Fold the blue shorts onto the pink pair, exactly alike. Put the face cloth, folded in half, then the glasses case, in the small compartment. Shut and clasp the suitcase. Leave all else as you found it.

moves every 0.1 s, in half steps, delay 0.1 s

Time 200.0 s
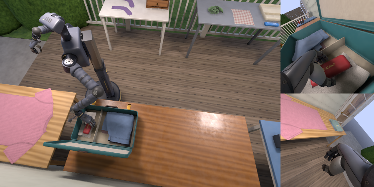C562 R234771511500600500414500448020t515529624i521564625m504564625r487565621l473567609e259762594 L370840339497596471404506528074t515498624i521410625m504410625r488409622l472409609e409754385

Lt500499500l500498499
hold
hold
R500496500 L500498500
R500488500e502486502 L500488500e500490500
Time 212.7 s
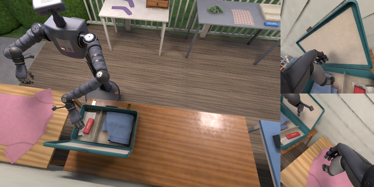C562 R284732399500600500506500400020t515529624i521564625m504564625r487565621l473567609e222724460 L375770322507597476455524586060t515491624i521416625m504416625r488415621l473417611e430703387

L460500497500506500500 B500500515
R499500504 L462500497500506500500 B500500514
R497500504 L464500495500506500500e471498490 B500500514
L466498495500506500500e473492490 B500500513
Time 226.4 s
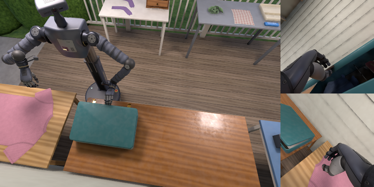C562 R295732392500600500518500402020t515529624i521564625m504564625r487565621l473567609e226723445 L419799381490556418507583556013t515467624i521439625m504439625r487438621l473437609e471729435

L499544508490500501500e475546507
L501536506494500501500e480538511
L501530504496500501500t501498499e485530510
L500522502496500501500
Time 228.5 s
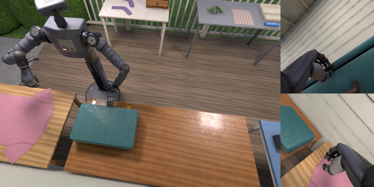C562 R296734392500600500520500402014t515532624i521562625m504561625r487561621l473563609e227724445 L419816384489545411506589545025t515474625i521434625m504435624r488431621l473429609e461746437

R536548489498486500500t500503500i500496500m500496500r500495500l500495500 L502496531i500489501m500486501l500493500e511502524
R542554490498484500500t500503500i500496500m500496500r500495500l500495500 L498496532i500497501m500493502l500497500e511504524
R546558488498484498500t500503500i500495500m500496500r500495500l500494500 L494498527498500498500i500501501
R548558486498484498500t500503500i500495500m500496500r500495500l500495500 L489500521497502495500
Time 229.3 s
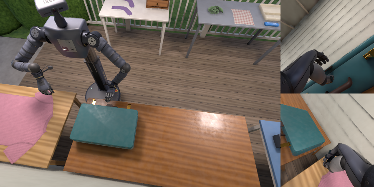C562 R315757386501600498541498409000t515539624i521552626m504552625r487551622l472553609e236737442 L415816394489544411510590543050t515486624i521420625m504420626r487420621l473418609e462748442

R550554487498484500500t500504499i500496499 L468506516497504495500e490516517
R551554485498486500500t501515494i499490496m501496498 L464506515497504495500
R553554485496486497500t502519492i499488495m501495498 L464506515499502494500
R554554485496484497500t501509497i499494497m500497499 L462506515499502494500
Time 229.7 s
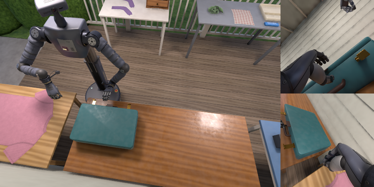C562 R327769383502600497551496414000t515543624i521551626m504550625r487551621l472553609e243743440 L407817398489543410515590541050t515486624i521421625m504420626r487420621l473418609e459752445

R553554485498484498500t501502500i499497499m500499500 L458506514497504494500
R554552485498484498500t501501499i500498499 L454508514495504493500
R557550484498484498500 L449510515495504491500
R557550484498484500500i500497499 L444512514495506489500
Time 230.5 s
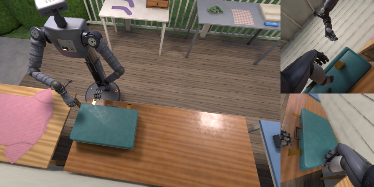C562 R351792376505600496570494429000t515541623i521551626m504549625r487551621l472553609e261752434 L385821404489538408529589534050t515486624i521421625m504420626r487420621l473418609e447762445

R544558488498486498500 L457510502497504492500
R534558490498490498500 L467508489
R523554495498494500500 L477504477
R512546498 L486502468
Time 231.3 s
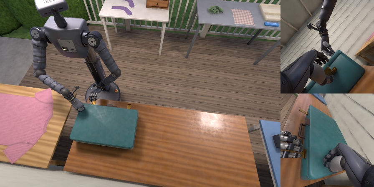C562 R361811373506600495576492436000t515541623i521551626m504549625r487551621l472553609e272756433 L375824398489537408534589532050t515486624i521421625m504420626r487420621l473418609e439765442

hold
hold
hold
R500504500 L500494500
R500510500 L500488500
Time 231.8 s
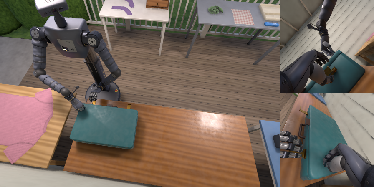C562 R361811373506600495576492436000t515541623i521551626m504549625r487551621l472553609e272756433 L375823398488537408534589532050t515486624i521421625m504420626r487420621l473418609e439765442

R500510500 L500484502
R500508500t501504500i499497499 L500484502502500500500
R500510500t502516495i499490496m500497498 L500482500
R500512500t504528487i498483492m500493496 L500480498
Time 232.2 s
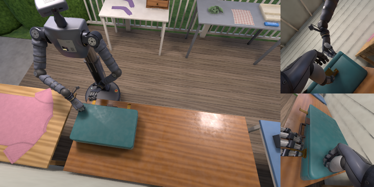C562 R361812373506600495576492436000t515541624i521551626m504549625r487551621l472553609e272757433 L375821398488538408534588532052t515487625i521421625m504420626r487420621l473418609e441764441

Rt505533481i498480490m500491495 L501478496502500500500t499497500
R500512500t505530482i498481491 L501478492
R498512500m502492496 L499480490
Ri498482491 L500480488502500498500t499496500
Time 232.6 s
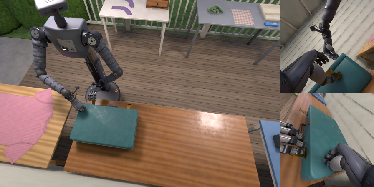C562 R361812373506600495576492436000t513548622i521549625m502548624r487551621l472553609e272757434 L375816398488539409534588533052t516487625i521421625m504420626r487420621l473418609e444761440

L500480486t499496499
Rt506527484i499481490 L498482484502500500500t499495499
L498486482
L498486482502500500500
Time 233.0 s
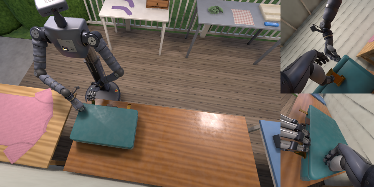C562 R361812373507600494576491436000t514548622i521550625m505549625r487551621l472553609e272757434 L375812395489540409534587535051t515486624i521421625m504420626r487420621l473418609e447759438

Rt505524486i498484492m499493496 L498488484
Rt503516491i499488495m499495497 L498492484
Rt502507496i500493498m499498499 L498494484e500492486
R498512502t501498500i500498500m500501501 L498494484502500500500
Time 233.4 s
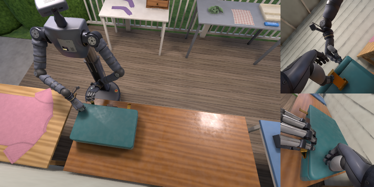C562 R361812373507600494576491436000t513548621i522550625m504549624r487551621l472553609e272757434 L375810392489541410534587535050t515485624i521421625m504420626r487420621l473418609e448757437

Rt500495501i499501501m499502502 L498496488
Rm499502501 L499498492
Ri500501500 L499500492
Rt500498500 L499500494t500498501
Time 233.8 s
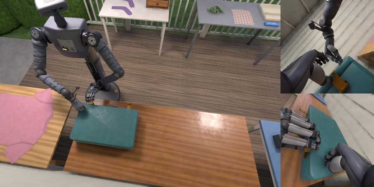C562 R361812373506600494576491436000t514543622i522550625m503549624r487551621l472553609e272757434 L374809390489542410534587536049t515485624i521421625m504420626r487420621l473418609e448756435

Rt502511495i500495498m500499500 Lt500499501
Rt504524488i498488494m501495498 Lt500502501
Rt505530484i498484492m501493497
Ri497486493 Lt500502500
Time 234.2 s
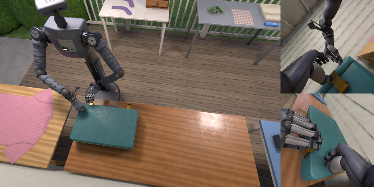C562 R361812373506600494576491436000t513545621i523547624m503548624r487551621l472553609e273757434 L374809389489542410534587536048t515483625i521421625m504420626r487420621l473418609e448756435

Rt505525486i497488493
Rt507525486i500486492 L501502496
L501502494
Rm503492496 L499502492
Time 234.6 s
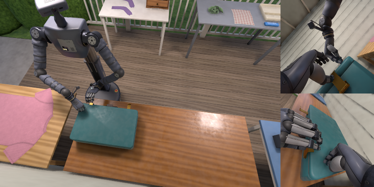C562 R361812373506600494576491436000t511549620i519545623m502549624r487551622l472553609e273757434 L374809389489542410534587536050t515485625i521421625m504420626r487420621l473418609e448756435

Rt506521488i500489494m502493497 L499502494
Rt504513493i500493497m502495499 L499500496
Rt503505497i502497500m501497500 L499500496
Rt502497500i504502501m501499501
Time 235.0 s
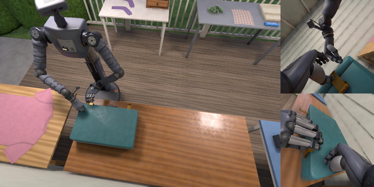C562 R361812373506600494576491436000t511550620i519546623m502550624r487551621l472553609e272757434 L374809388489542410534587536050t514485625i521421625m504420626r487420621l473418609e448756434

Rt500493502i501504502m500501502
Rt499494501i501505502
Rt499494501
Lt501500499
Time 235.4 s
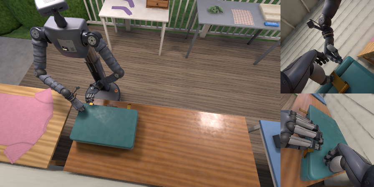C562 R361812373506600494576491436000t513548620i523547625m503549624r487551621l472553609e272757434 L374809388489542410534587536050t515486625i521421625m504420626r487420621l473418609e447756434

Ri502504501
Rt498495501
Rt498495501 L501502496
Rt498495501i502506502
Rm499503502
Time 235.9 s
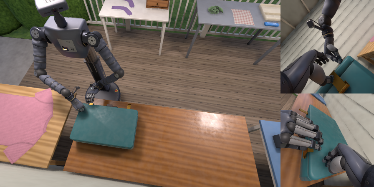C562 R361812373506600494576491436000t513546619i523546624m503549624r487551621l472553609e273757434 L374809388489542410534587536050t515486624i521421625m504420626r487420621l473418609e447756434

Rt498495501
Rt497495501 Lt500500501
L505500505
L511502520
Ri502504501 L524504530
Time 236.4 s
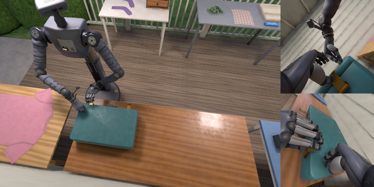C562 R361812373506600494576491436000t513544619i524548625m503549624r487551621l472553609e272757434 L375809388489542410534587536051t515486624i521421625m504420626r487420621l473418609e448756435

L539504527500500498500
Ri501503501 L556506522500498498500
Ri500502501 L568508517500496498500
L577508511e533476513
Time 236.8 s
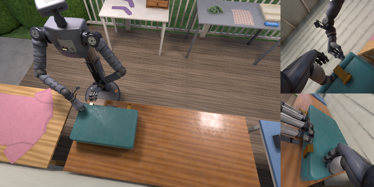C562 R361812373506600494576491436000t512543619i524549625m503549624r487551621l472553609e272757434 L383810394490542410534586537050t515486625i521421625m504420626r487420621l473418609e453754438

Ri499501500 L584510505500496500500e533474511
Ri498500500 L585510499500496498500e531476512
Ri498499500 L583512499500496498500e528478514
L581510499498494498500e524480513
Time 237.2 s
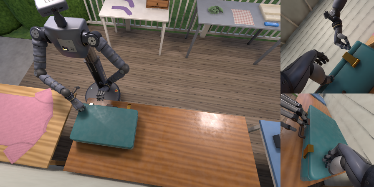C562 R361812373507600494576491436000t512543620i523550626m502549625r487551621l472553609e272757434 L400812396492542410534586537050t515486625i521421625m504420626r487420621l473418609e460749441

L579510499499494496500
Ri499499500 L577510498499496496500
L577510496498496498500
L577510496498494498500
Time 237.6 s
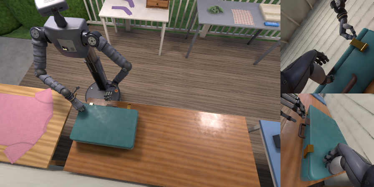C562 R361812373507600494576491436000t512542620i522549625m503549624r487551621l472553609e273757434 L418814396496541409535586538050t515486625i521421625m504420626r487420621l473418609e465745444

Ri500499500m500502502 L577512496501494496500
L579514497501494496500
Ri500499500 L579516497498494498500e503500505
L579518497496496497500
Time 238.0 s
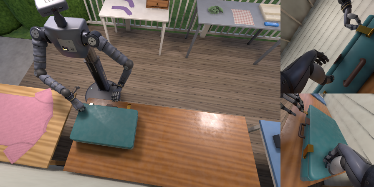C562 R361812373506600494576491436000t512542620i522549625m503549624r487551621l472553609e273757434 L435816395500541409535585538050t515486625i521421625m504420626r487420621l473418609e468743447

L577520498497496495500
Ri499499500 L577522500499494496500
L575522498498494498500
L564518487498496498500
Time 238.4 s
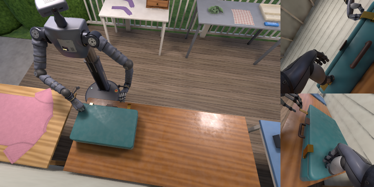C562 R361812373506600494576491436000t512541620i521548625m503548624r487551621l472553609e273757434 L453820395504539408536585537050t515486625i521421625m504420626r487420621l473418609e467745449

L548516472498496498500
L529512462
L509506461
L500500470
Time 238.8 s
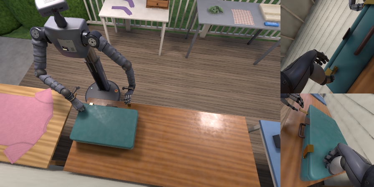C562 R361812373506600494576491436000t512541620i521548625m503549624r487551621l472553609e273757434 L464824390506537407536586537050t515486625i521421625m504420626r487420621l473418609e464750450

L496500485
hold
hold
hold
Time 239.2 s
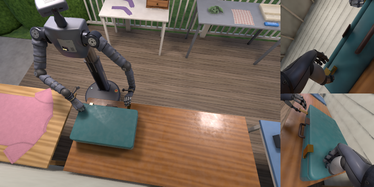C562 R361812373506600494576491436000t512541620i521548625m503549625r487551621l472553609e273757434 L464824386507537407536586537050t515486625i521421625m504420626r487420621l473418609e463750449

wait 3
L500500500
hold
hold
L498500500
hold
L500494500
Rm499503502 L500488500
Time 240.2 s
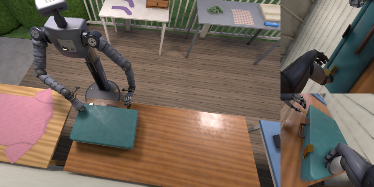C562 R361812373506600494576491436000t512541620i521548625m503549625r487551621l472553609e273757434 L463824387507537407536586537050t515486625i521421625m504420626r487420621l473418609e463750449

L500486500
L500486500502500500500
R496512501502500500500 L500482498
L500480498t499498499
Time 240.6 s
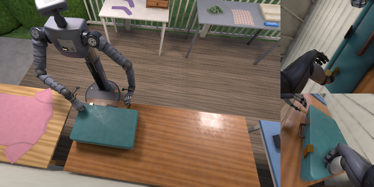C562 R361812373506600494576491436000t511541620i521548625m503549624r487551621l472553609e273757434 L463821387507538408536585538052t516487625i521421625m504420626r487420621l473418609e466747448

L499478496502500500500
L499478494t498497499
L499480490
L498480488502500500500e512476489
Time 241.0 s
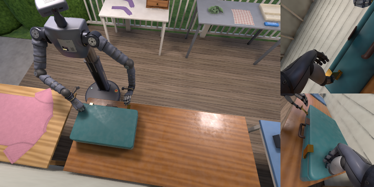C562 R361812373507600494576491436000t511541620i521548625m503548624r487551621l472553609e272757434 L463817386507539408536585539052t516487624i521421625m504420626r487420621l473418609e470741448

L498480486t499497500
L498482486502500500500
L498484484502502500500t499497500
L498486482502502500500
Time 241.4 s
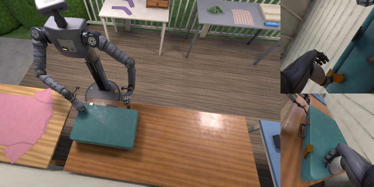C562 R361812373507600494576491436000t511541620i521548625m503549624r487551621l472553609e272757434 L463813384507540409536584540051t515487624i521421625m504420626r487420621l473418609e472737446

L498490484502500500500t500497500
L498492484t500497500
L498492484
L498494486
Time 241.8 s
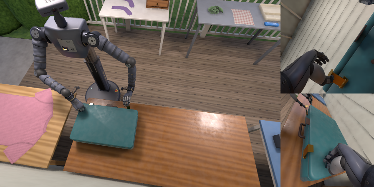C562 R361812373507600494576491436000t511541620i521548625m503549624r487551621l472553609e272757434 L463810380507541409536584541050t515486624i521421625m504420626r487420621l473418609e473734446

L498498488502500500500
L497498490
L499498492
L499500494
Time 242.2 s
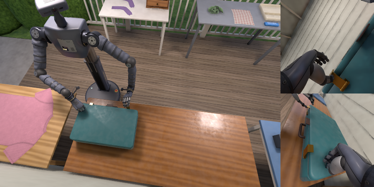C562 R361812373507600494576491436000t511541620i521548625m503549624r487551621l472553609e272757434 L462809378507542410535584542050t515485624i521421625m504420626r487420621l473418609e474733445

L499502494
L499502494
L499502494t500501500
L499502494
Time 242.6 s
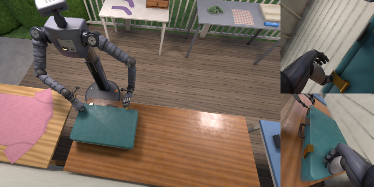C562 R361812373507600494576491436000t511541620i521548625m503549624r487551621l472553609e272757434 L462809377507542409535584541048t515484624i521421625m504420626r487420621l473418609e474733445

Lt500502500
hold
hold
R496502501t499495501i500504501m499508503r500505502l499504501 L499498508t500509500i500492500m500492500r500492500l500492500
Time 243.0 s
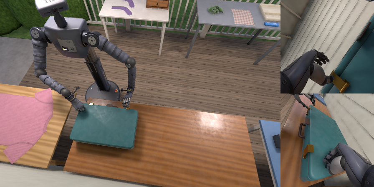C562 R361812373507600494576491436000t511541620i521548625m503549624r487551621l472553609e272757434 L462809376507542409535584541050t515485624i521421625m504420626r487420621l473418609e473733445

R494490503t498477504i501520504m498526507r499522505l496522502 L500494518t500517500i500484500m500484500r500484500l500488498
R494474501t497455503i501542503m496547505r498544502l497537499 L502492527t501520500i500480500m500477500r500480500l500484495
R495460503t501451499i500551498m499546500r500546499l501539495 L502490533t501519499i500485500m500480500r500481500l500488495
R495454505t503465497m502529496r502532496l502526493 L501486534m500488499
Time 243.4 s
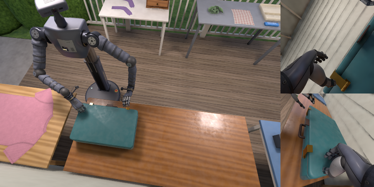C562 R360808373506600495576492436054t509511625i522577629m500583631r486582626l469581611e271756433 L463808380507542410536584542087t515503624i521402626m504401626r487403622l473405607e475732446

R491454507t503483497i499519495m504515496r502516496l502513495 L502484533502500500500i500494498l499493496
R489456509500504500500t500495499i500506498m503508497l501508496 L500484526504500501500i500496499r500498500
R487458508500506500500t499499500r500503499l501507496 L499484522506500501500t500501500
R485460510500506500500t502500501l501505497 L497482520508500501500l500499500
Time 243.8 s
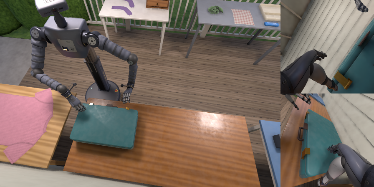C562 R358799375506600494575492435096t512486621i521605624m503606626r488606622l471601604e268754433 L463805387507544410535583543096t515511623i521394624m504394625r487394622l472396602e478727449

R480460513500506500500 L500480518508500501500
R477462517500506500500t503501501 L500480518506500503500
R475464517500506500500m500499500 L500478518506500503500
R473464519500506500500 L498478518508498503500
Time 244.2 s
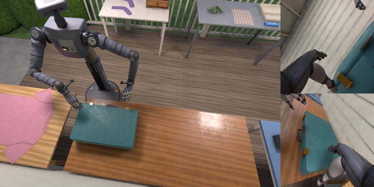C562 R354790378506600494572491431096t514486622i521606624m504607626r487607622l473603603e263753434 L462801391506549413534581548096t515512623i521394624m504393625r487393622l472396602e481721451

R471464520500506498500 L498478516508498501500
R467466522500506498500t501501500 L498476514506500501500
R464470525500506500500 L498476514506500503500
R462470527500506500500 L498474512506500503500
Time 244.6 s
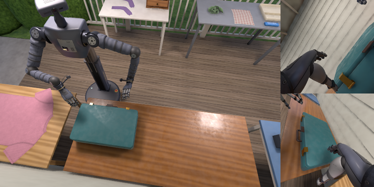C562 R347782382507600493569490428096t515488623i521606624m504607626r487607622l473603603e257752436 L462796394507553416532579552096t515512623i521394624m504393625r487393622l472396602e484714455

R460470527500506500500e461484517 L499474510508500501500
R457474531500506500500 L499474508508500501500
R457476531500506500500 L497472508506500503500
R457478531500506500500 L497474506506500503500
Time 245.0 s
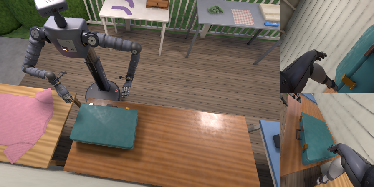C562 R338776388507599492565490425096t515488623i521606624m504607626r487607622l473603603e248749441 L462791397506558419531576557096t515512623i521394624m504393625r487393622l472396602e485706458

R460480527 L498476502506498503500
R466486524500504500500 L498480502
R475492517 L500484502502500500500
R489496509
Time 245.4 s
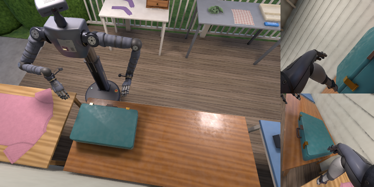C562 R330773394506599492562489423096t515488623i521606624m504607626r487607622l472603603e240747447 L461786397506561421530575560096t515512623i521394624m504393625r487393622l472396602e486700461

hold
R500500500
hold
L498500500
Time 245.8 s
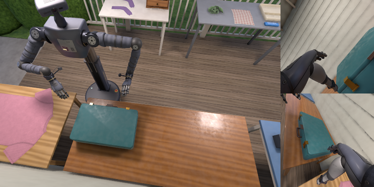C562 R329772394506599492562490422096t515488623i521606624m504606626r487607622l472603603e239746448 L461785397506561421530574560096t515512623i521394624m504393625r487393622l472396602e487699462

hold
hold
hold
hold
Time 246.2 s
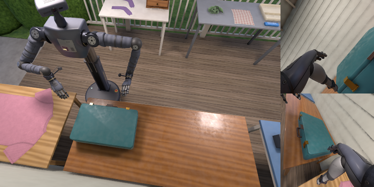C562 R329772395506599492562490422096t515488623i521606624m504606626r487607622l472603603e239746448 L461785397506561421530574560096t515512623i521394624m504393625r487393622l472396602e487699462

hold
hold
hold
hold
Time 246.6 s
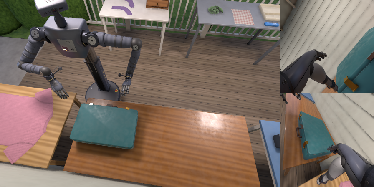C562 R329772395506599492562490422096t515488623i521606624m504607626r487607622l472603603e239746448 L461785397506561421530574560096t515512623i521394624m504393625r487393622l472396602e487699462

hold
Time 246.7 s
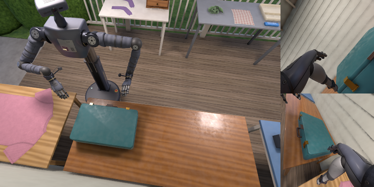C562 R329772395506599492562490423096t515488623i521606624m504607626r487607622l472603603e239746448 L461785397506561421530574560096t515512623i521394624m504393625r487393622l472396602e487699462

hold
hold
hold
hold
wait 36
done
